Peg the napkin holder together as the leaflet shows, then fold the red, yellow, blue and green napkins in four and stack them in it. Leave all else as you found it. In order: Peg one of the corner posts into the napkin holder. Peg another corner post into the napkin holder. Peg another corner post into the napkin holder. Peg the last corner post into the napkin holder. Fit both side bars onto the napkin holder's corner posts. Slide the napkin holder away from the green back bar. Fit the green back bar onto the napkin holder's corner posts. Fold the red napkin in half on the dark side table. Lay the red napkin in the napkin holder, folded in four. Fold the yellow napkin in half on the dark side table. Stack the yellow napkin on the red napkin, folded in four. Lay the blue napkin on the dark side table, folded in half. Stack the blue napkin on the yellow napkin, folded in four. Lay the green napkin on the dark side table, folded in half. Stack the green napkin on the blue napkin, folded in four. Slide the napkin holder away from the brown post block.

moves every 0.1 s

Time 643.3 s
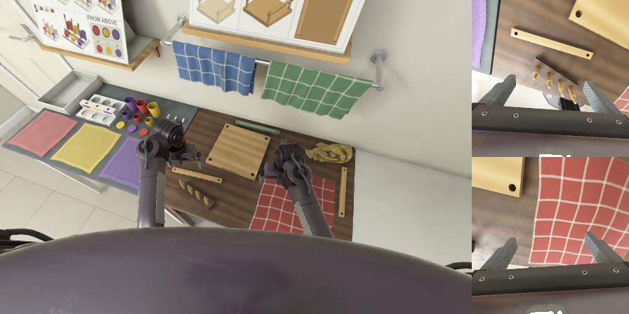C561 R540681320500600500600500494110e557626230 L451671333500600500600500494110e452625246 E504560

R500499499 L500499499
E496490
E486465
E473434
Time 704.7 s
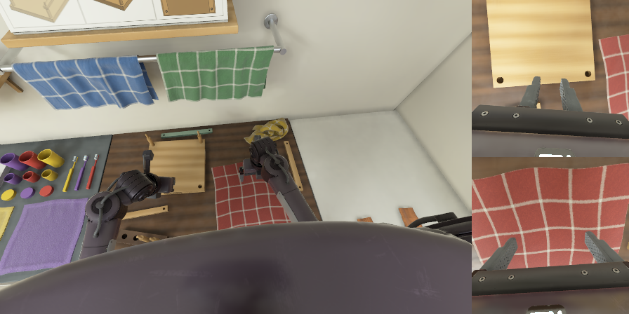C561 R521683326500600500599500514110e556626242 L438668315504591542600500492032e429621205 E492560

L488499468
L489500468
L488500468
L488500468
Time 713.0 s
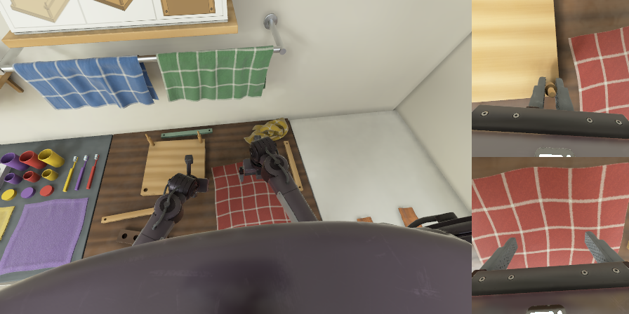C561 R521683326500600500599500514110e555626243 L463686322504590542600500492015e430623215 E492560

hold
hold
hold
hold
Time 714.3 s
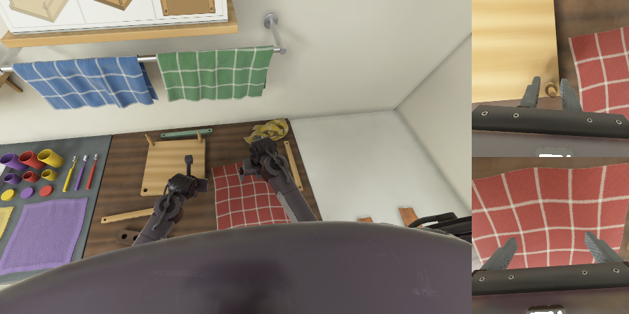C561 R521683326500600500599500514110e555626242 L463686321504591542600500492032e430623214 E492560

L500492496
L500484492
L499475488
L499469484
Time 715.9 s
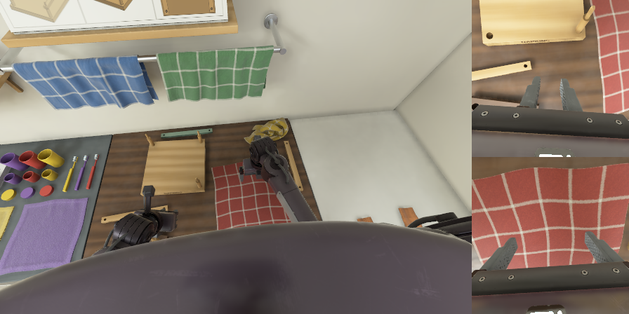C561 R521683326500600500599500514110e555626242 L444668287503591542600500492032e428604176 E492560

L482499473
L482499473
L483500474
L484501475
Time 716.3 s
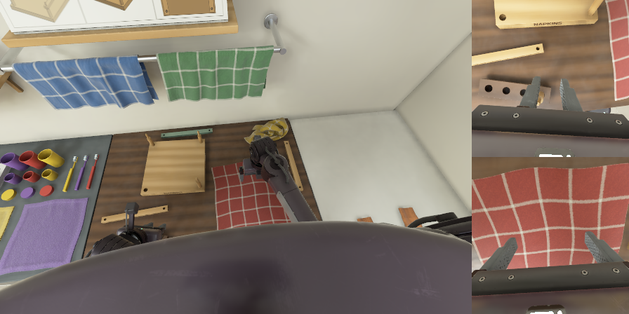C561 R521683326500600500599500514110e555626243 L435668275503591542600500492032e430593167 E492560

L485505478
L488510482
L494516490
L499519497
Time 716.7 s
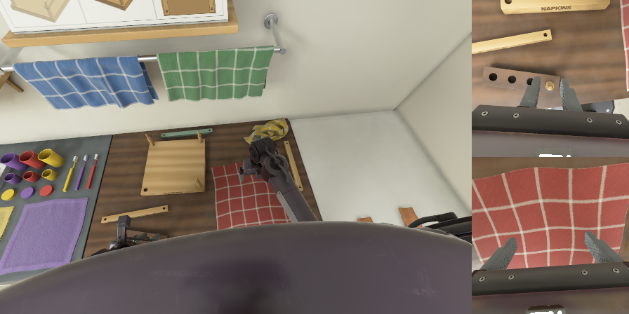C561 R521683326500600500599500514110e556626243 L431673269503591542600500492032e430588163 E492560

L501521499
L501521499
L501520499
L501519499
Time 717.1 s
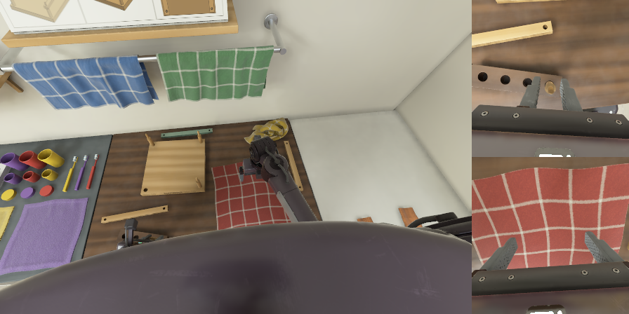C561 R521683326500600500599500514110e555626243 L431682269503591542600500492032e431591165 E492560

L501515499
L501509499
L500504499
hold
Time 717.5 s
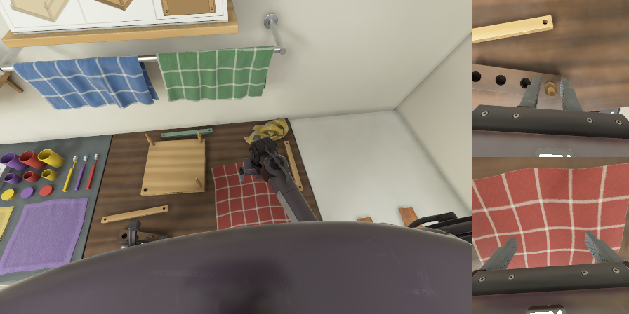C561 R521683326500600500599500514110e555626243 L431686269503591542600500492032e431593166 E492560

hold
hold
L501499499500500500468
hold
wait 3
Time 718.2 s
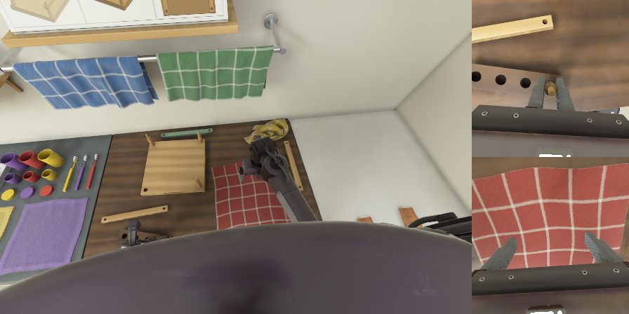C561 R521683326500600500599500514110e555626243 L431686269503591542600500492015e431593166 E492560

hold
hold
hold
L500495500
L500491500
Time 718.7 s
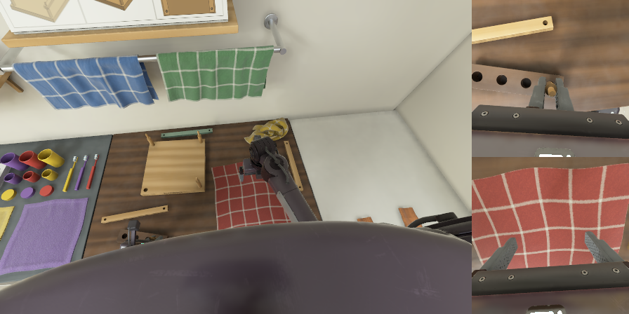C561 R521683326500600500599500514110e556626243 L431685269503591542600500492015e431593166 E492560

L501486499
L501482499
L500481500
L498482504
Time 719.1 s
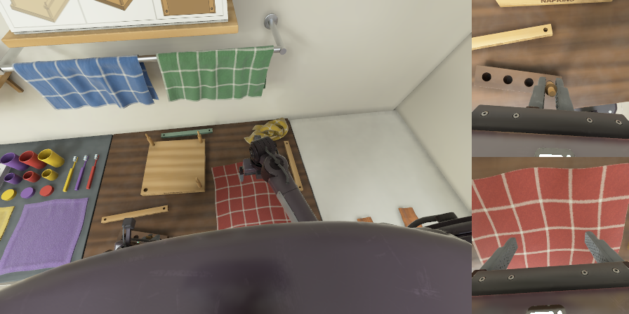C561 R521683326500600500599500514110e555626243 L431677269503591542600500492015e430590165 E492560

L492487517
L486492531
L482496538
L480499539
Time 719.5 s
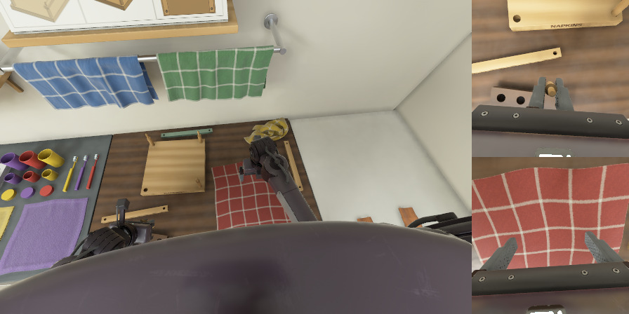C561 R521683326500600500599500514110e555626243 L426675281503591542600500492015e426599173 E492560

L481499539
L481499539
L482499538
L482499539e492522544
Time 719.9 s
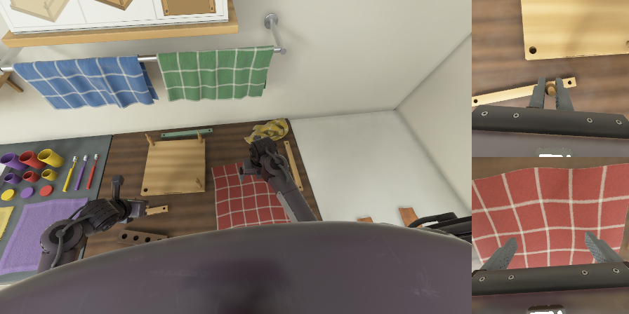C561 R521683326500600500599500514110e556626242 L416675300503591542600500492015e420611190 E492560

L482498539
L482499538
L485503531
L490508521
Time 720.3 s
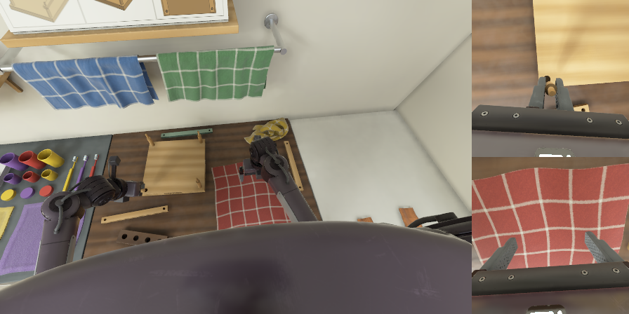C561 R521683326500600500599500514110e556626242 L408676315503591542600500492015e416617207 E492560

L496511510
L500512502
L501509499
L501506498
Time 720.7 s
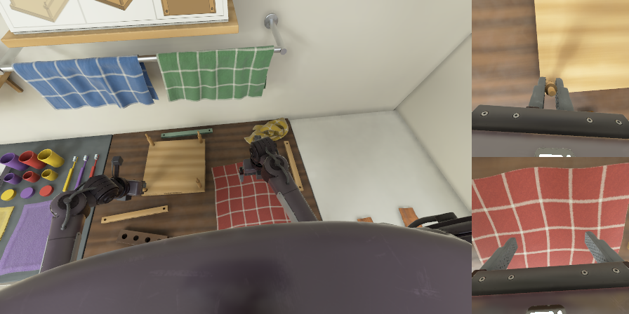C561 R521683326500600500599500514110e556626242 L408681317503591542600500492015e415618210 E492560

L501503499
hold
hold
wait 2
L501500499
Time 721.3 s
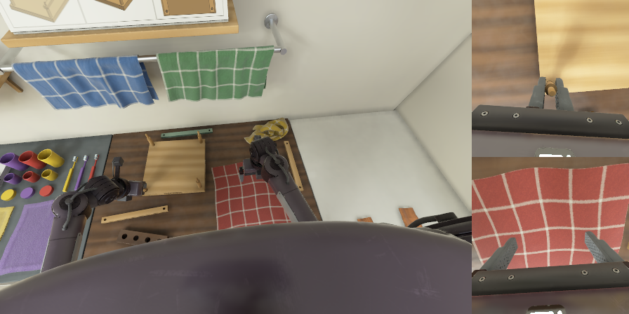C561 R521683326500600500599500514110e556626242 L408682317503591542600500492015e415618210 E492560

L501501500
L501502500
L501502499
L501503499
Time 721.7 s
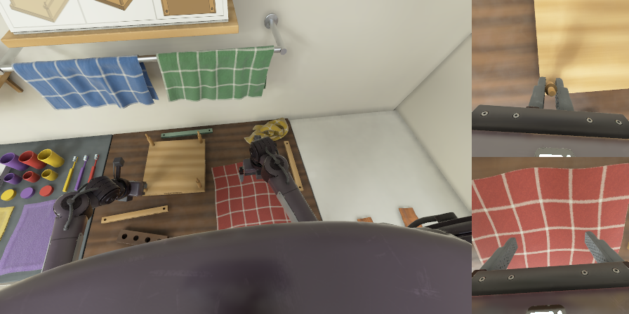C561 R521683326500600500599500514110e556626242 L408683317503591542600500492015e415618210 E492560

L501504499
L501503499
L501503499
L501503499
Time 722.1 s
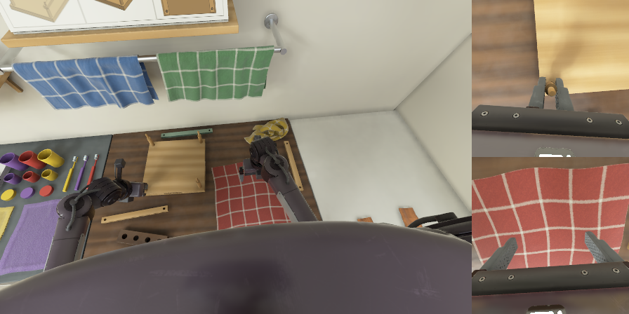C561 R521683326500600500599500514110e556626242 L408685317503591542600500492015e415618210 E492560

L501503499
L501504499
L501504500
L501499499
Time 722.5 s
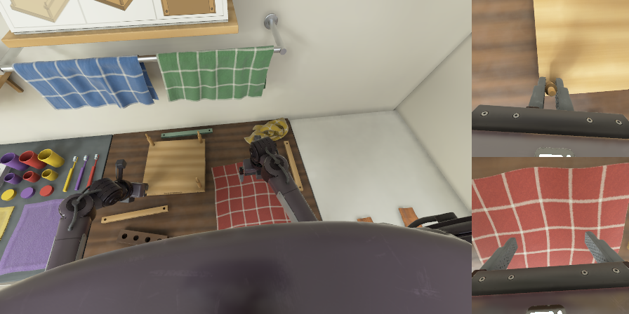C561 R521683326500600500599500514110e556626242 L408686317503591542600500492015e415618210 E492560

hold
hold
hold
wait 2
L501499500500500500517
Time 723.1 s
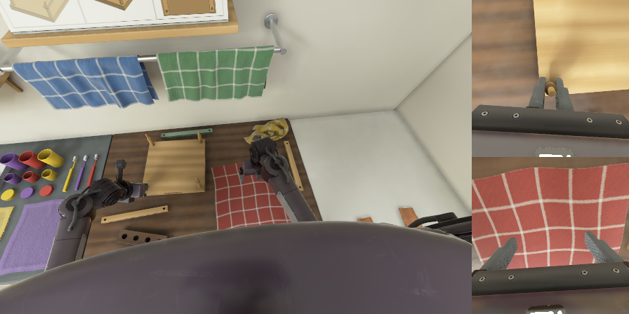C561 R521683326500600500599500514110e556626242 L408686317503591542600500492015e415618210 E492560

hold
hold
hold
hold
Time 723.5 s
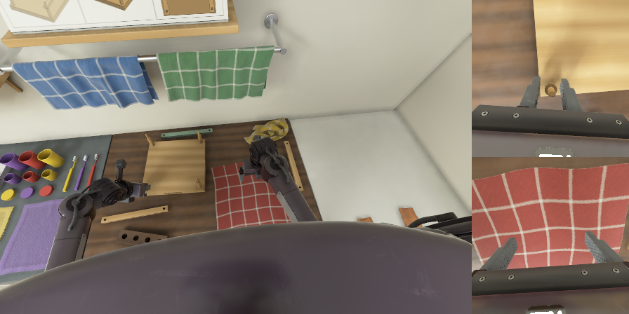C561 R521683326500600500599500514110e556626242 L408686317503591542600500492032e415618210 E492560

hold
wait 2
R505499501501500500495 L500493496500501500500
R510497504501500500486 L500485492500503500500
R515496506502500501500 L501477489499505500500
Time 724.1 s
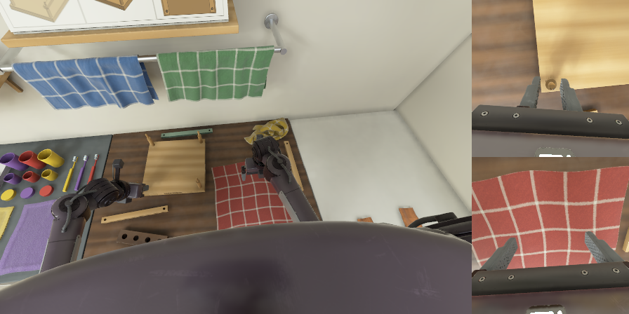C561 R524683327500600501599500514109e556626242 L408682315505591542599500489032e415617209 E492560

R518495507503500501475 L501472486499506500500
R520496508503501500500 L500471483499507500500
R521496510503501500492 L499474482499508500500
R520497509503500501500 L499484486498511501500
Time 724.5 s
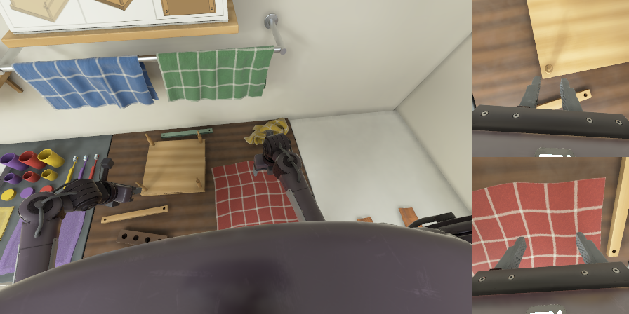C561 R533681331499600505599500513080e557626241 L407670308509591540597500478032e412615206 E492560

R517498508502500501496 L499495490497514502503
R516499507502500500500 L499500493498516502500e480490506
R516500507502500500495 L499501493498516502500e474485503
R516500506502500500500 L499502492498515502500e473482503
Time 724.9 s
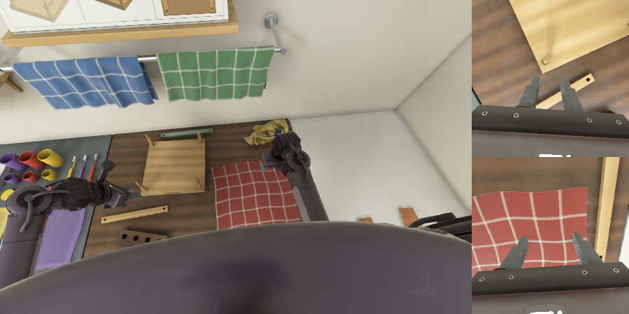C561 R540681335499600508599500513071e556626241 L406670305515593534589502455035e404611207 E492560

R515500506502501500496 L499503491498515502500e474482504
R516499506503501500500 L499503491498515502500e476481505
R516499507503500500495 L499503491498516502500e478482506
R516500507502500501500 L498503491498516502500e483485507
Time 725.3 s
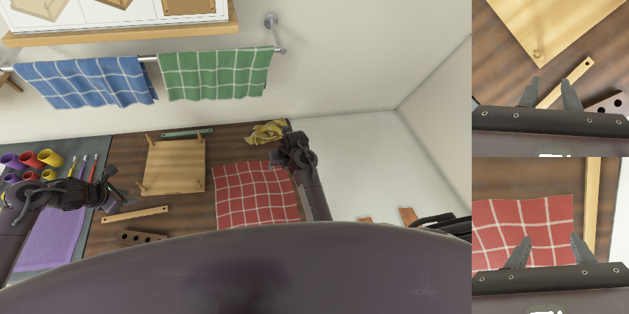C561 R546681338499599512599500513062e556626241 L405672302519594527576503435035e393602209 E492560

R516500507502500501496 L498503491498515502503e485487508
R516500506502500500500 L498502492498515502500e487488508
R516500506502500500496 L498503491498515502504e487488509
R516500507502500500500 L499503491498515502500e489489509
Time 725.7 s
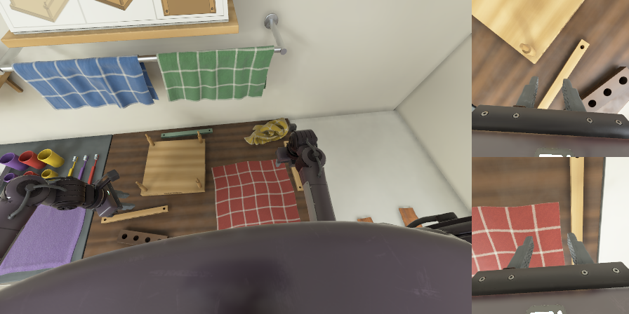C561 R553681341498599515599500512054e555625242 L404674298522596519559503420039e387596211 E492560

R517500506502500500495 L499503491498515502500e489488510
R517499506503501500500 L498504491498515502500e487485511
R516499507503501501496 L498504492498515502500e488486511
R515500507 L498503492498515502500e492491511
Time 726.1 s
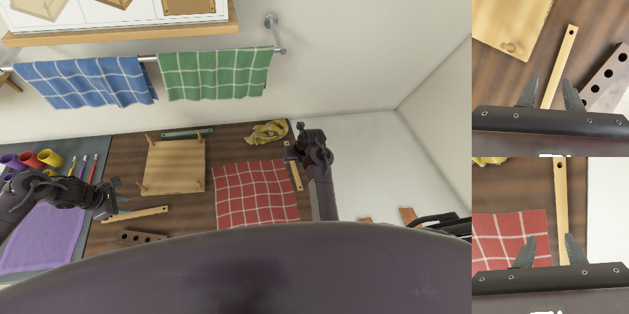C561 R560681344497598518599501512045e555626244 L403676295522597511539502408039e382590215 E492560

R514501506502500500496 L498504492498515502503e497497509
R513503505502500500500 L499505493498514502500e499500509
R511505504502500500500 L500507494499512502500e498498509
R508509502 L499513494499508502500e497498507
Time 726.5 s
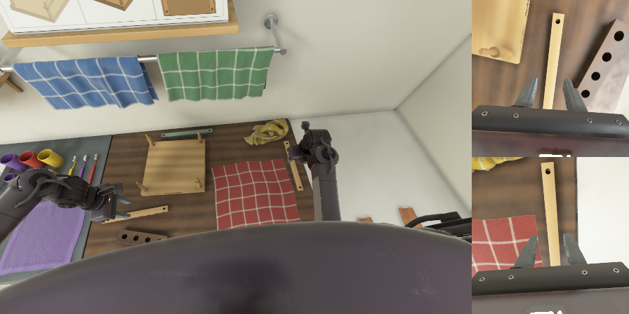C561 R564683347497598520599500512041e555625246 L402679292521598504520500402042e380589219 E492560

R506511501 L499519495e501503505
R503513500 L499521497500500500500
R502514500 L501520499
R501512499 L501515499
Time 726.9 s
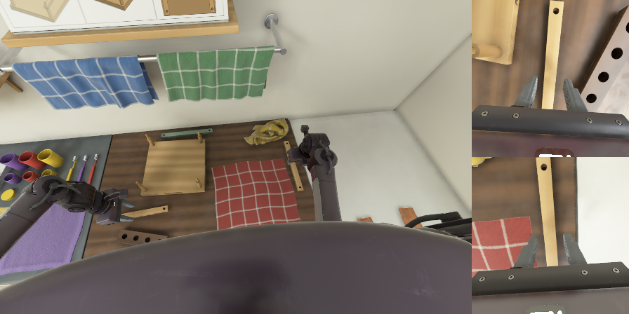C561 R566689347498598520599500512041e556625247 L402689291521598504519500402042e382591220 E492560

R501507499 L501509499
R501503499 L501504500
hold
L501499499
hold
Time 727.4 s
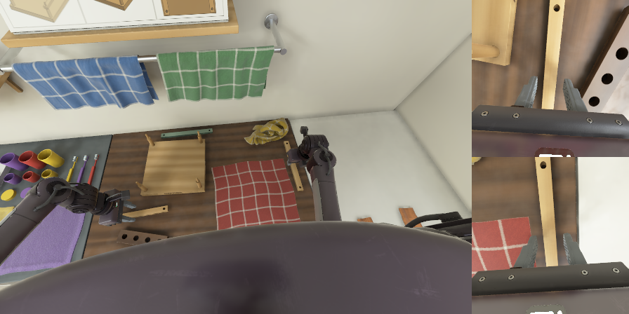C561 R565690347498598521599500512041e556625247 L402691291521598504519500402042e383593221 E492560

hold
hold
R501499499
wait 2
R501501499 L501500499
R501503499 L501502499
R501505499 L501504499
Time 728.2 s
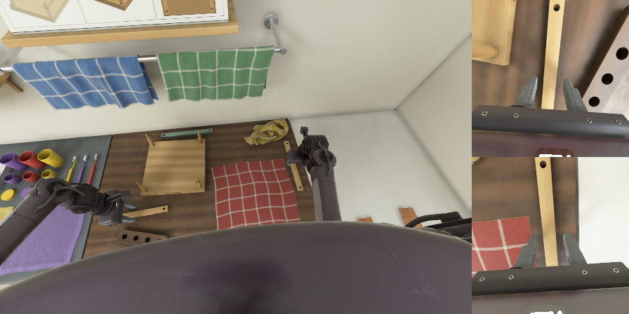C561 R566691347498598521599500512041e556625247 L402691291521598504519500402042e383593221 E492560

R501506499 L501506500
R501506499 L501506500
R501506499 L501506499
R501505499 L501505498
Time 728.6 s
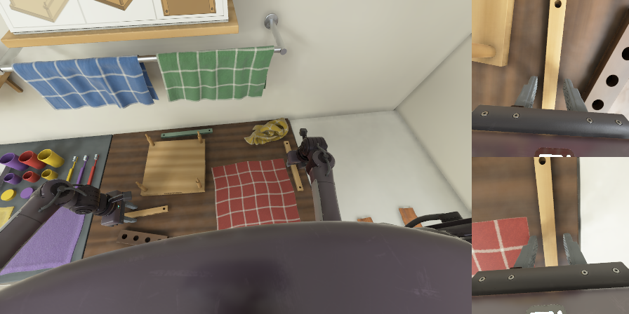C561 R566694347498598520599500512041e557625247 L402694291521598504519500402042e384594221 E492560

R501503499 L501502499
L501500499
hold
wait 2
R501500499500500500460 L500499499500500500460
